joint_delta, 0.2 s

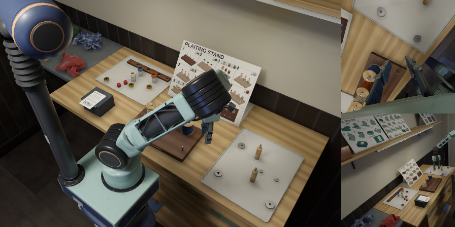R joints -108 -43 -110 125 -53 52 74, 402 -102 150, 1 1 -100, -69 -72 -1, 47. Torso joints 443. Base. Camera -345 -496 1103, 56 43 -71, 60 -80 -1

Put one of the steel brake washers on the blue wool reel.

R564496474472510506484500 B500500500
